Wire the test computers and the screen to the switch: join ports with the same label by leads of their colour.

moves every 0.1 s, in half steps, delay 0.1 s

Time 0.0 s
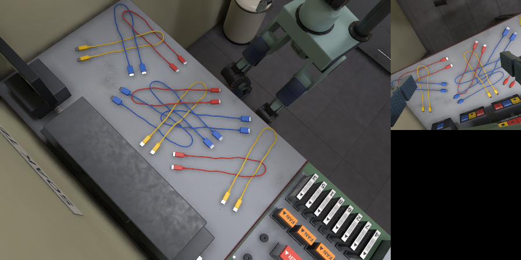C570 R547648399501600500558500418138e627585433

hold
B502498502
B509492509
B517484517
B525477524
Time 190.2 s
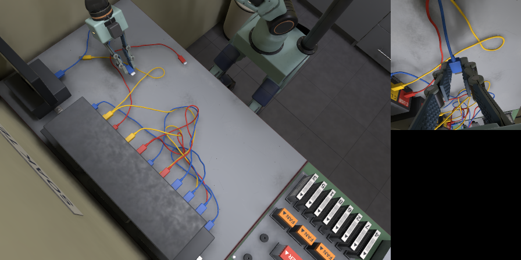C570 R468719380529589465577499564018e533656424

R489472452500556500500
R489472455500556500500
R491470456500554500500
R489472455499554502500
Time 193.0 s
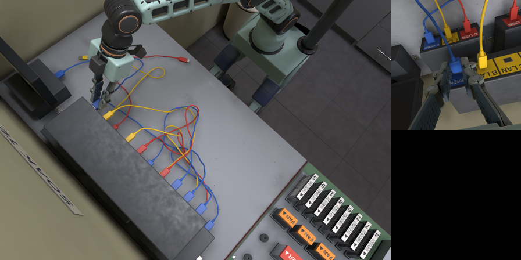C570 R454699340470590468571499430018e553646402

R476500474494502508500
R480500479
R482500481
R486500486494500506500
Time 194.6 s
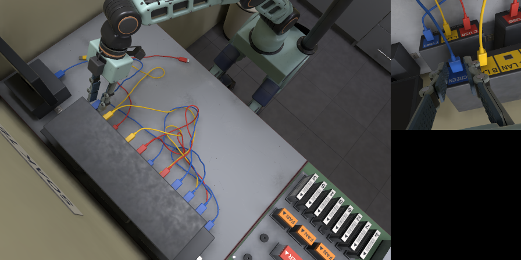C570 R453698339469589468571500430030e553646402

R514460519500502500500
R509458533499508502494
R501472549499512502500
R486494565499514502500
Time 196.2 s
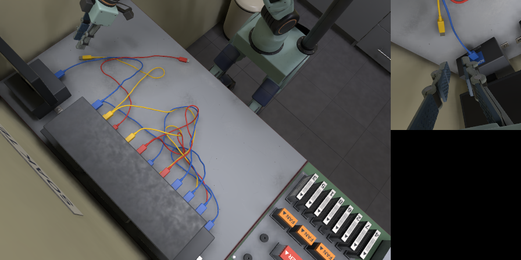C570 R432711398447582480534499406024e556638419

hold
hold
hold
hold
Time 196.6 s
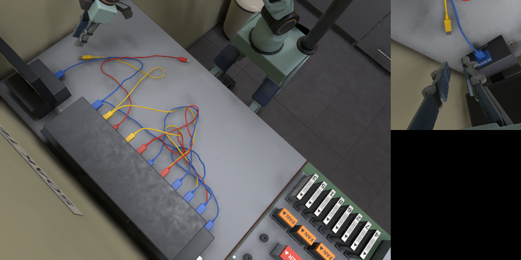C570 R431711400445582482532500405024e555638419

R500500500
R500504500
R500520500500508500500
R498542499500516500500
R497560498500520500500
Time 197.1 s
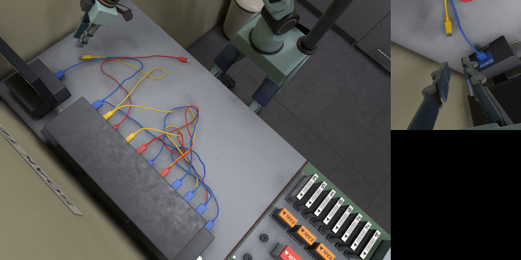C570 R431714400445582484528500404024e555638418

R496568499500522500500
R487562498500518500500
R474554495500512500500
R466548497
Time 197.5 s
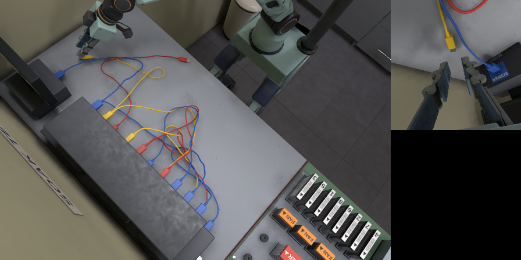C570 R429728399443582492515500401024e553642412

R466540497
R479532498
R495524497
R507510500
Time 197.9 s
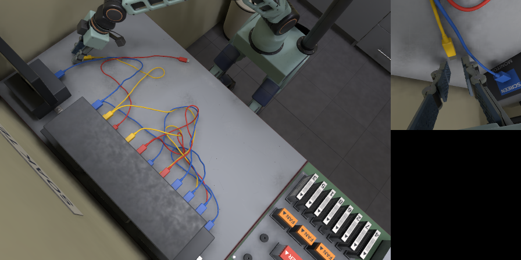C570 R423736398443582493513500401024e546649410

R515504503
R522498503
R529500503
R529500503
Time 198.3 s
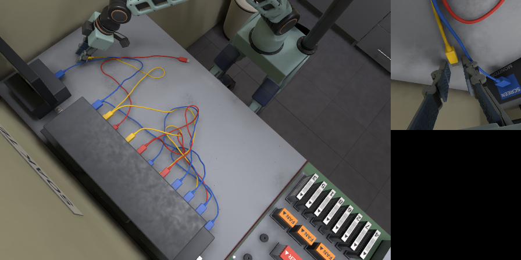C570 R427737399443582492513500401024e548647410

R528500504
R522502503
R515504503
R509504501
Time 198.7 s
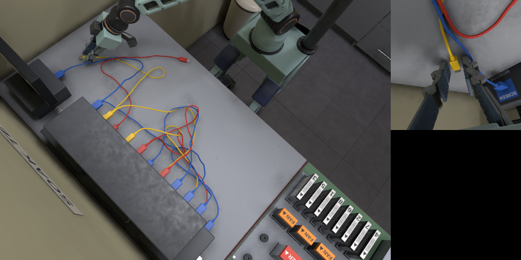C570 R432737400443582492513500401024e552643411

R504502501
hold
R500502500499500497476
hold
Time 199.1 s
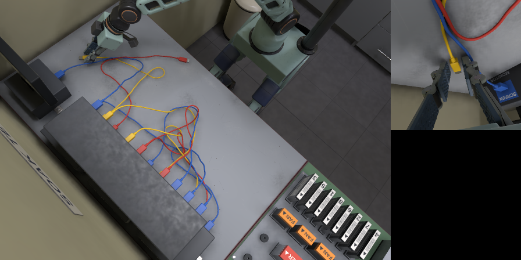C570 R433737400443582492513500401024e553643411

R500502500500500500500
hold
hold
hold
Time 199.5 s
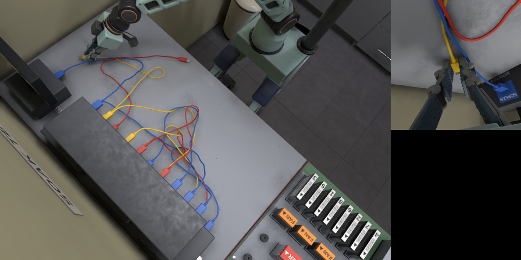C570 R433737400443582492513500401013e552643411

hold
hold
R500490500
R499478502
R498458503
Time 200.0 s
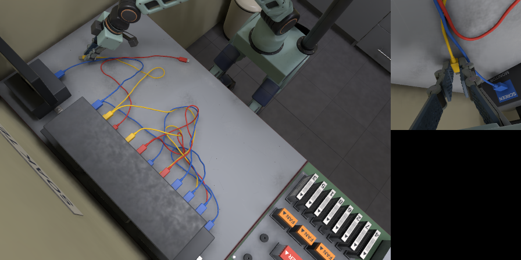C570 R433736400443582492513500401012e553643411

R497444501
R503432492500496500500
R508426484500492500500
R518428476500488500500
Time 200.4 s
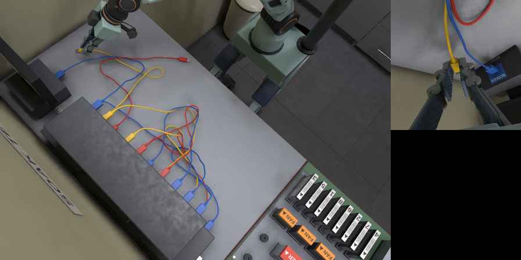C570 R434721398444582491516500401012e557639413

R527430463500484500500e531480504
R537440452500482500500
R545448443500480500500
R554456440500478500500
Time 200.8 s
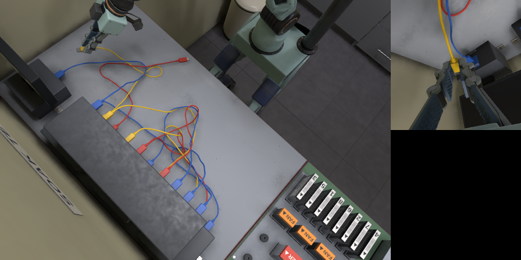C570 R440709390445582484527500404012e563635414

R560460435500476500500
R560462435501476498500
R559462433499476497500
R557468432498478499500
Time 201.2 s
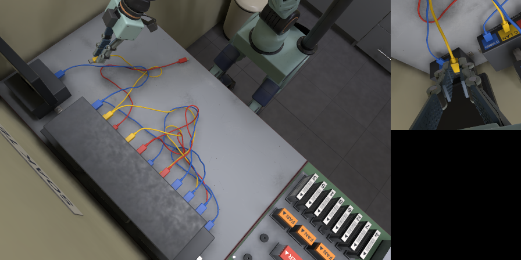C570 R453700376449582475544500410012e572631417

R554476433500480500500
R550484428500480500500
R547490426498482499500
R544496426500484500500
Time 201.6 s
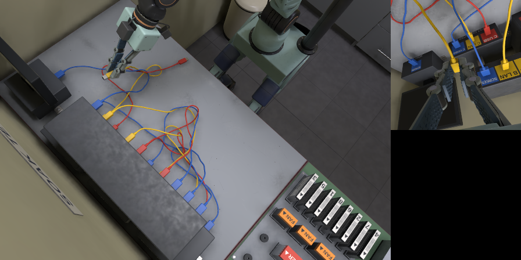C570 R464695361453582467557500418012e578628418

R544496423500484500500
R540500426498484499500
R533506428498486499500
R525510430500488500500
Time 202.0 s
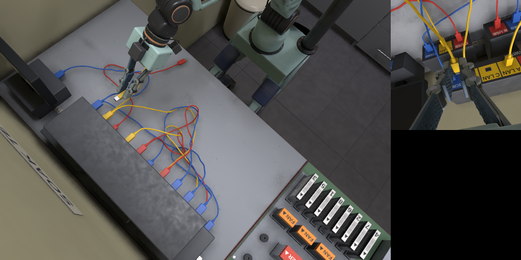C570 R473695345457582462566500425012e579629416

R514512435500492500500
R506516444498494499500
R498516456497496501500
R493510474499498502500
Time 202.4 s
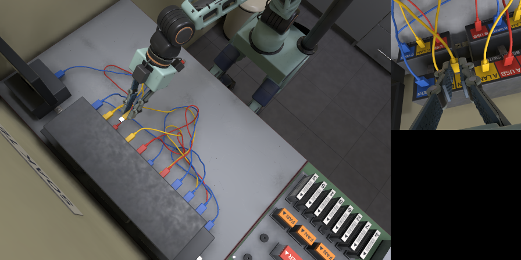C570 R476698331460582459571500429012e577631410

R493504486
R494502494
hold
hold
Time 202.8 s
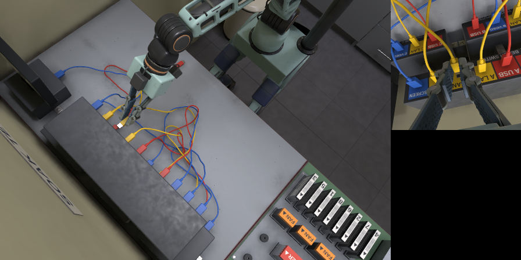C570 R475699328460582459571500430012e575633408

hold
R495500497501500498500
R491500492
R491502489
R491500489
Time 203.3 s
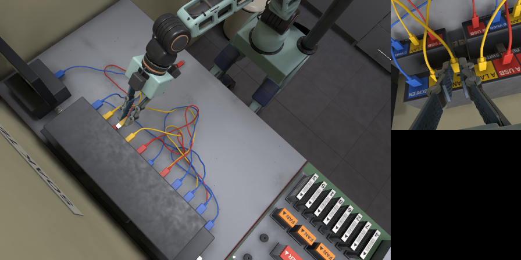C570 R474699327460582459571500430012e573634406

R489500491
R489500488
R484500484498500503500
R482500481497500505500
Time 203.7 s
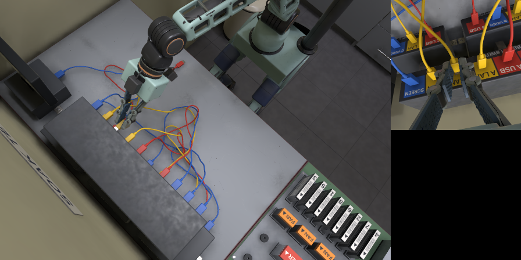C570 R472699325461583460571499430012e571635404

R480500479495500504500
R477500477494500506500
hold
hold
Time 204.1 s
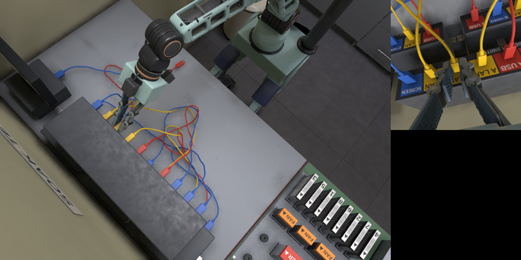C570 R470699324460582459572499430012e569637403

R486500486497502505500
R491500492498502503500
R496500495499500502500
R498500499
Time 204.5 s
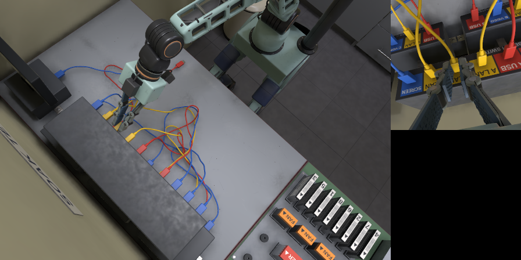C570 R470699324460582459571500430012e570636403

hold
R498500499
hold
R498500499500502500500
hold
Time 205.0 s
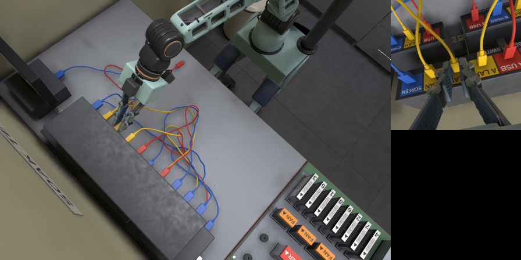C570 R470699324460582459571500430012e570636403

hold
R498500499500500500511
hold
hold
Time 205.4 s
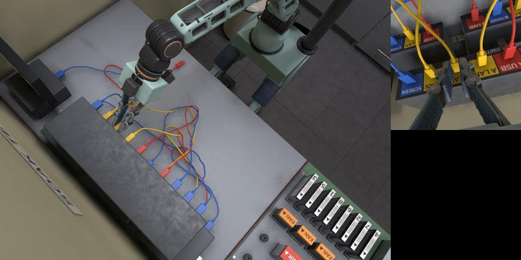C570 R470699324460582459571500430014e570636403

hold
R502498501
R504492505
R511482509500498500500
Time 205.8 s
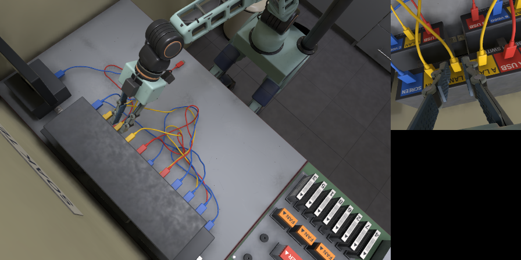C570 R470699324460582459571500430024e570636403

R518466519500492500500
R526456529500484500503
R528464540500470500500
R527480547500456500500
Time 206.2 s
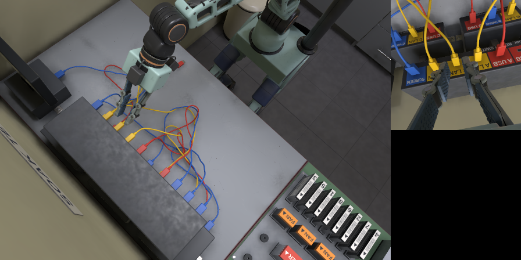C570 R476691330465582454580500440027e573632411

R522500553501448498500
R518514555501442498500
R518522555500442500500
R519524558500440500500
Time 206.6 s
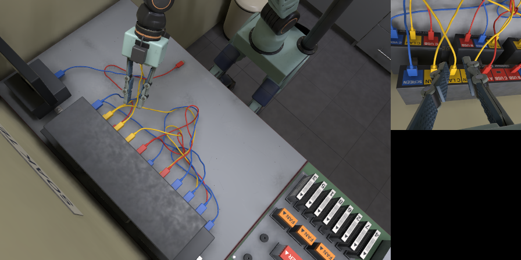C570 R480692340484582445596500471027e571631418

R521522559500440500500
R518524560501440498500
R519524558501440498500
R519524558500440500500e450528500
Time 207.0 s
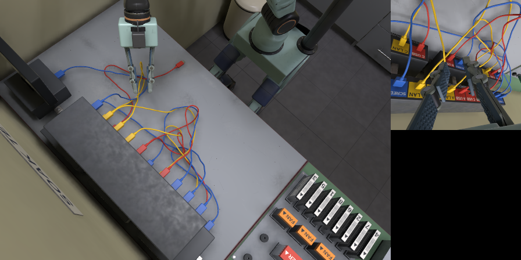C570 R484697353509582443599500515027e562634422

R519524558502440501500e451530498
R519524558503440499500
R518522560501442498500
R519524561500442500500
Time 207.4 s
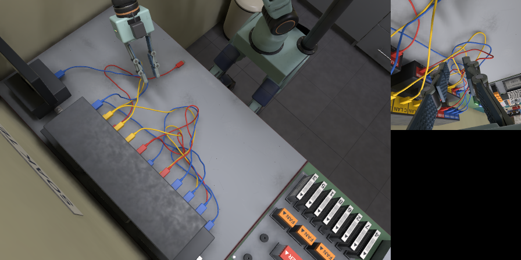C570 R489702368535582454579500561027e549642423

R519524561500440500500
R518522560501440498500
R518524560503440499500
R518522560502442501500
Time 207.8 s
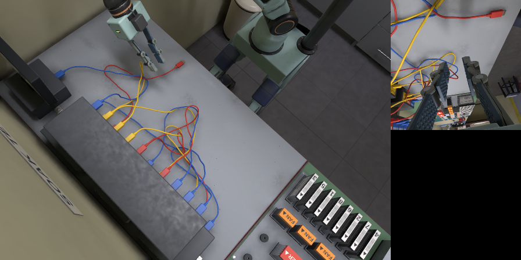C570 R492706379550582471550500586027e543647423

R518522560500440500500
R518522560500442500500
R517522557500442500500
R517518554502448501500
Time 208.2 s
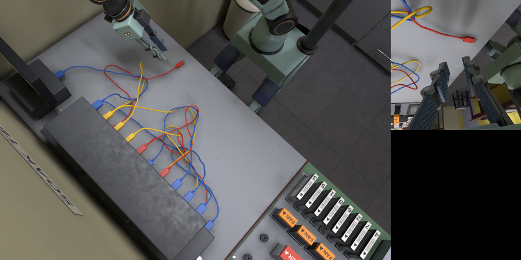C570 R496711392557582494509501600027e540649423

R511516541502460501500
R508508524502474501500
R502504511501488498500
R501502503501496498500
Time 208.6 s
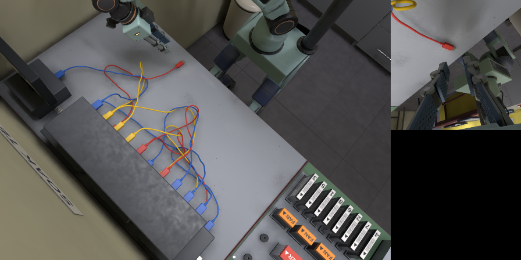C570 R499714400556582510482500598027e542648423

hold
hold
R506510494499496502509
R511524488499492502500
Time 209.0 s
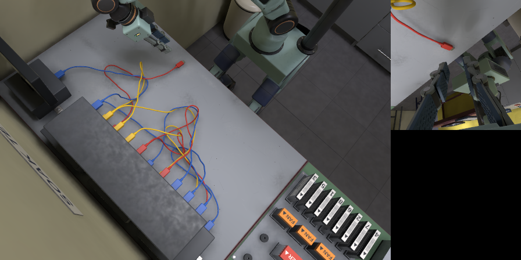C570 R499714400557582511482500598027e541648422

R517540482500486500500
R522550478500482500500
R528552480500482500500e504496501
R531548489502486501500e505492511
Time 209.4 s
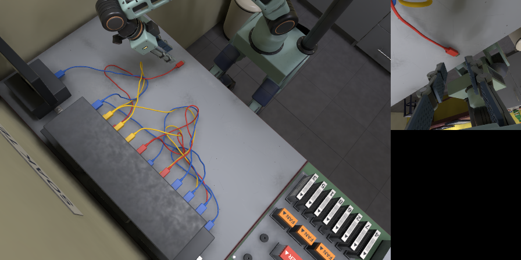C570 R503723396555582517471500596036e543648420

R532546502
R533540508499498502500
R525534509
R516530506
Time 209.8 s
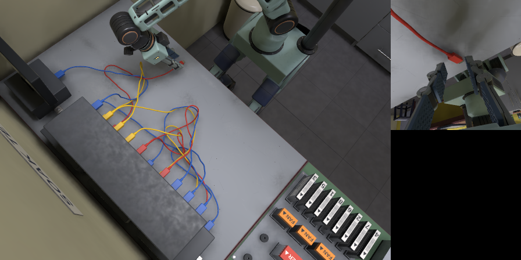C570 R510733397554582520466500594036e544645422

R506522502
R502512501
R500506500
hold
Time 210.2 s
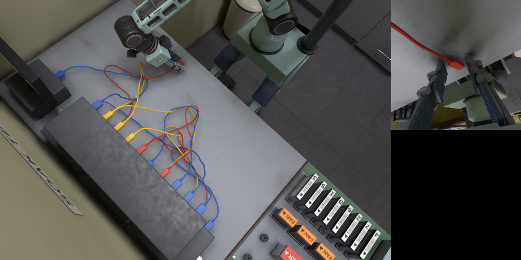C570 R511737397554582520466500594036e545645423

R500502500500500500490
R500502500500500500490
R500502500500500500490
R500502500500500500470
hold
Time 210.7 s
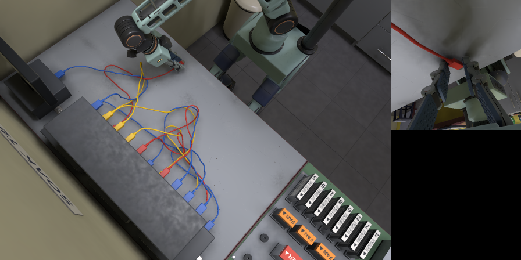C570 R511737397554582520466500594025e545645423

hold
hold
hold
hold
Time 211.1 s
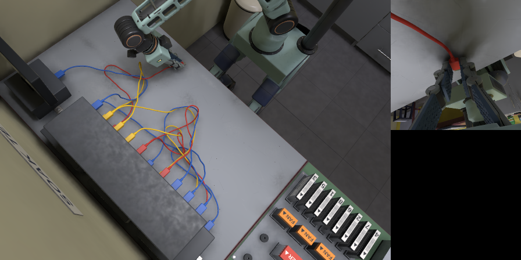C570 R511737397554582520466500594015e545645423

hold
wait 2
R495492497500502500500
R487480494500506500500
R477464492500510500500
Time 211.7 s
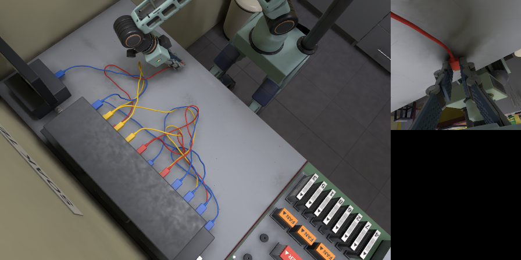C570 R510736397554582519467500594014e544645423

R467450488500514500500
R464442486500518500500
R466442482500522500500
R474450473498530499500
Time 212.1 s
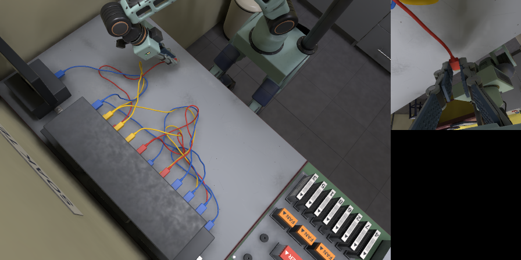C570 R503724394555582513478500598014e542647422

R483462465498540499500
R493472457501548498500
R502476451500554500500
R504480447500554500500
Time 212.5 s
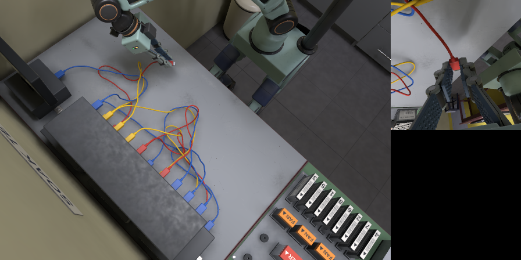C570 R500717385557582495510499600014e541649423

R503480449498556499500
R501480448498558499500
R503480449499558502500
R504480447499556502500
